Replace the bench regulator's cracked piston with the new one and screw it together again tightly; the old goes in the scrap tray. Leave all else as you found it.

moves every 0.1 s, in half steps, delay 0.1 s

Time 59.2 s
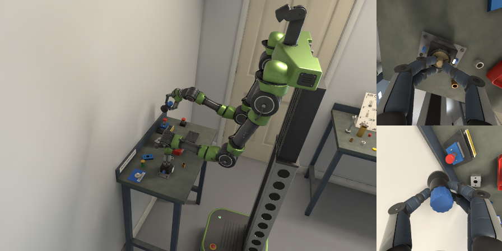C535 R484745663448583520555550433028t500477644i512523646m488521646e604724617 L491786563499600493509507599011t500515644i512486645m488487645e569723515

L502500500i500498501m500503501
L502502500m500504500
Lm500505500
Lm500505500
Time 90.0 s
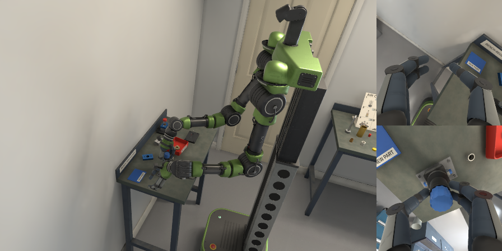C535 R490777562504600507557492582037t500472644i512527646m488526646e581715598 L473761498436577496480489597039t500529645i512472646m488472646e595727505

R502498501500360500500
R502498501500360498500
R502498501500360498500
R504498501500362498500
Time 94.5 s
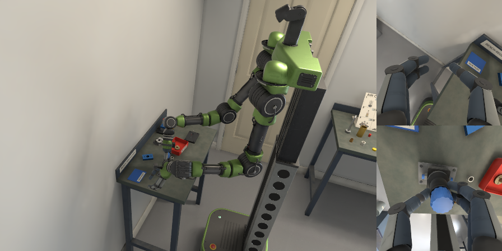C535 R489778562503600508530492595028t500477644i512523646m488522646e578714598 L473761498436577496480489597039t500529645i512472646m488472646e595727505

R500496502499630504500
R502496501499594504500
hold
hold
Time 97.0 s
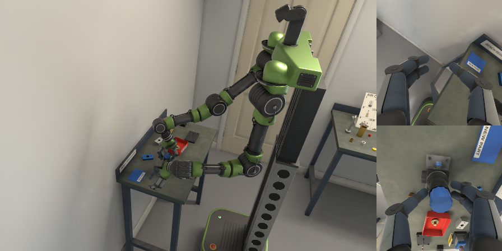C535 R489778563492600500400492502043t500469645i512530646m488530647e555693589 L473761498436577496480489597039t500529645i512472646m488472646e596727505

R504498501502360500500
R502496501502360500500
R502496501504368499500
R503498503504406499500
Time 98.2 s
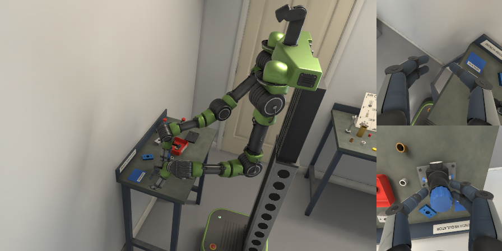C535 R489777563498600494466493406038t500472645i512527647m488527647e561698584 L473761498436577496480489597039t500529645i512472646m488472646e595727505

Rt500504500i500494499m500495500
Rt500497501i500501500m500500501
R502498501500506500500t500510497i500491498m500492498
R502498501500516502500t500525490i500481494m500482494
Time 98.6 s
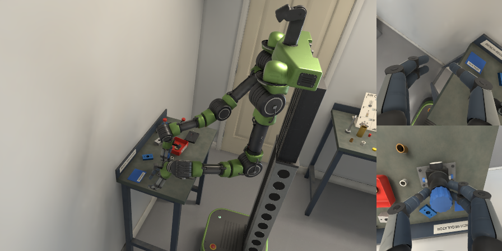C535 R489777563498600494465494406034t500473645i512525646m488524647e561697584 L473761498436577496480489597039t500529645i512472646m488472646e595727505

R503498503499534502500t500533484i500474490m500475490
R504498501499568502500
R504498501498604500500t500532485i500473490m500474490
R504498499498628500500t500531485
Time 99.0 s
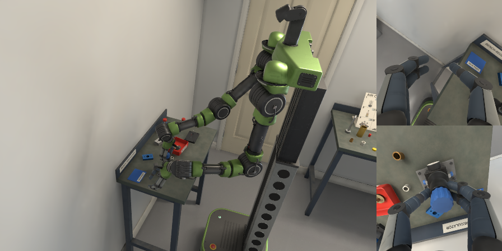C535 R489777563495600494443493418029t500477643i512523646m488522646e560696584 L473761498436577496481489597039t500529645i512472646m488472646e595727505

R504498499500638498500
R504498499500640498500
R504496501498640499500
R504498501498640500500
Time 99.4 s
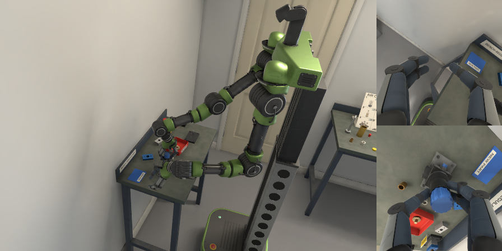C535 R490777563493600500402493483028t500477643i512523646m488522646e553690586 L473761498436577496481489597039t500529645i512472646m488472646e595727505

R504498499498640500500
R504498499498640500500
R502496500498640500500
R502496500498640500500
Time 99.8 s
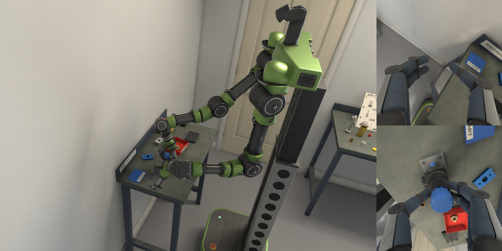C535 R490777563494600505420492559028t500477643i512523646m488522646e559698592 L473761498436577496480489597039t500529645i512472646m488472646e595727505

R502496500496640501500
R502498500497642503500
R502496501497642503500
R502496501499640502500
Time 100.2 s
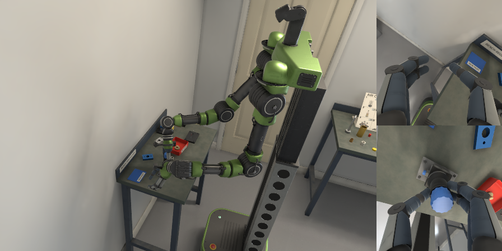C535 R489778562499600508489492599028t500477643i512523646m488522646e570708597 L473761498436577496480489597039t500529645i512472646m488472646e595727505

R502496501499640502500
R502496501499640502500
R502496501499632502500
R502496501497594503500
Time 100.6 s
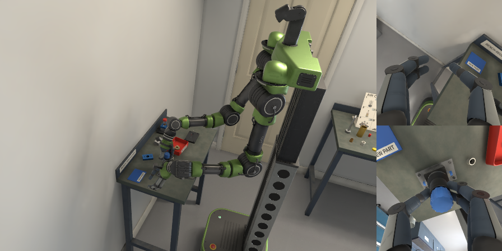C535 R489778563506600506571492570028t500477643i512523646m488522646e581716598 L473761498437577496480489597039t500529645i512472646m488472646e596727505

R502496500499550502500
R504496499
R504496499500504502500
hold
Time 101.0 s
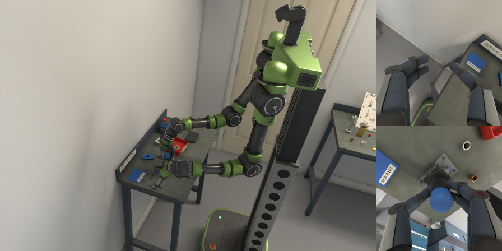C535 R489778563506600504585493552028t500477643i512523646m488522646e583716597 L473761498436577496481489597039t500529645i512472646m488472646e596727505

hold
Rt500516495i500486496m500486496
R504496501500496502500t500499500i500499500m500499500
R504496501500486502500t500499500i500501500m500501500
R504498501500470500500t500498500i500503500m500503500
R504498501500436500500t500498500i500504500m500504500
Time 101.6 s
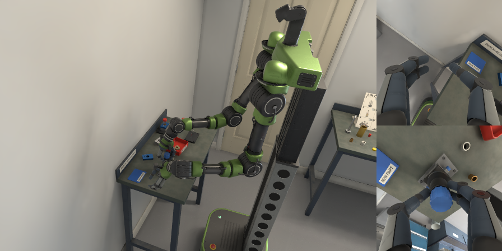C535 R489777563505600504584493554032t500474644i512524647m488523646e583716597 L473761498436577496480489597039t500529645i512472646m488472646e595727505

R504498501502400500500t500497500m500504500
R504498501500374500500
R504498501500364500500
R504498501498362500500i500502500m500502500
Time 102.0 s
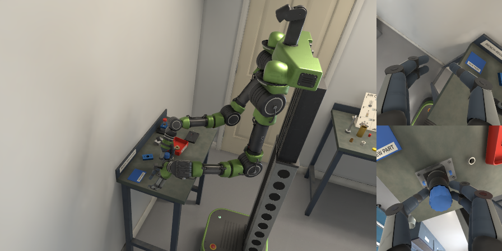C535 R490777563503600507548492587039t500471644i512528647m488527646e579715598 L473761497436577496480489597039t500529645i512472646m488472646e595727505

R502498501498362500500t500499501i500502500m500503500
R502496501500360498500i500502500
R502496501500360498500t500498501
R502496501500360498500
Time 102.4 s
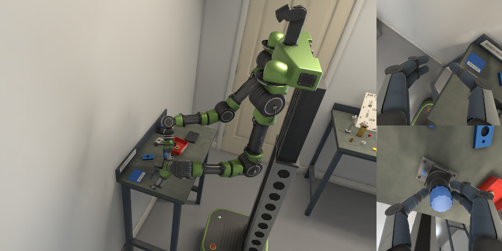C535 R490778563497600507470492595042t500470645i512529647m488530646e569708597 L473761498436577496480489597039t500529645i512472646m488472646e595727505

R503498503500362498500
R503496503500362498500
R505496503500362500500
R505496503500362500500
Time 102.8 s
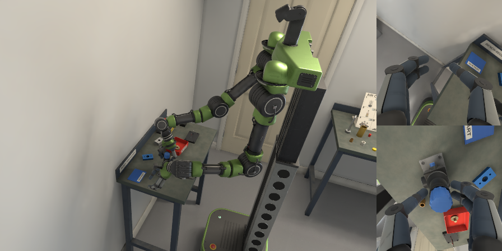C535 R489778563493600503410492543044t500469645i512530647m488530646e558697592 L473761498436577496480489597039t500529645i512472646m488472646e595727505

R505496503502362500500
R503496503502362500500
R502496501502362500500
R500498502502362500500
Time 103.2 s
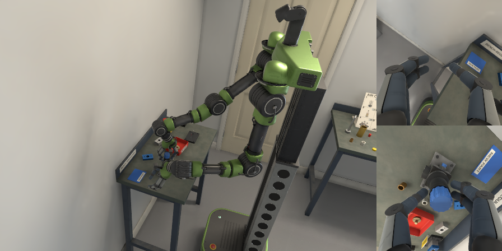C535 R489777563492600497407492465044t500469645i512530647m488530646e554691586 L473761498436577496480489597039t500529645i512472646m488472646e596727505

R502498501502360500500
R502498501502360500500
R502498501502360500500
R502498501502362501500
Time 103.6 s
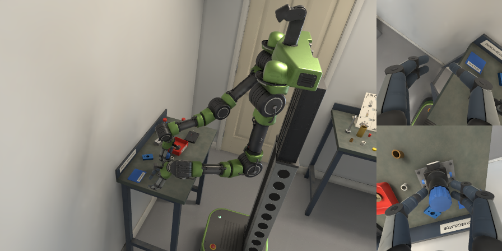C535 R489777563497600493462492408044t500469645i512530647m488530646e561697584 L473761498436577496480489597039t500529645i512472646m488472646e596727505

R504498501502362501500
R502498501502362501500
R502498501502362501500
R502498501502362501500
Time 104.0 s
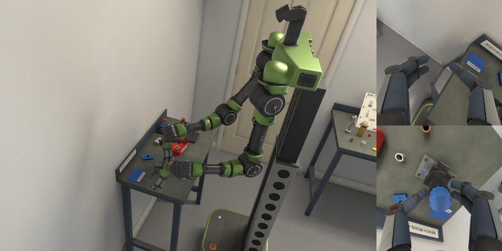C535 R489777563503600493541492409044t500469645i512530647m488530646e572708587 L473761498436577496480489597039t500529645i512472646m488472646e595727505

R504498501500362502500
R504498499500362500500
R502498500500370502500
R500496500500406502500
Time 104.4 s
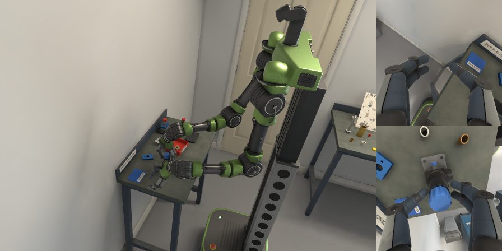C535 R489777563507600498594492467044t500469645i512530647m488530646e581714593 L473761498436577496481489597039t500529645i512472646m488472646e595727505

hold
hold
R502500501
hold
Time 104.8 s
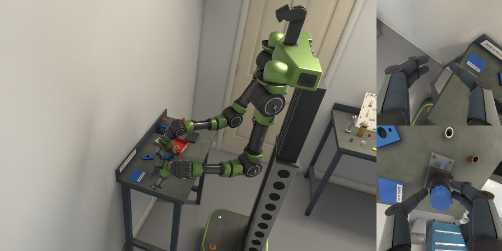C535 R489777562507600501599493508044t500469645i512530647m488530646e583716595 L473761498436577496480489597039t500529645i512472646m488472646e595727505

hold
R503500503t500508500i500491500m500492500
Rt500503499i500497499m500497499
R503500503t500515496i500488497m500489497
R503500503500502500500t500504500i500495500m500496500
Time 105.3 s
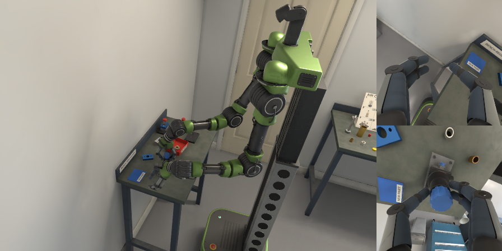C535 R489777563507600501599493508036t500473645i512526647m488526646e583716595 L473761498436577496480489597039t500529645i512472646m488472646e595727505

Rt500498501i500501500
R504498501500506500500t500508498i500493498m500495499
R502500501500516500500t500522491i500483494m500484495
R502500501500534500500t500534483i500474490m500476490
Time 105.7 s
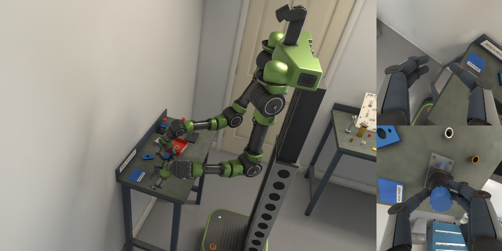C535 R489777563507600501600493507032t500474645i512524646m488524646e583716595 L473761498436577496480489597039t500529645i512472646m488472646e595727505

R503500503500568500500t500532484
R505498503500602500500t500532485i500474490m500475491
R505498503500626502500t500531485
R505498505500636502500
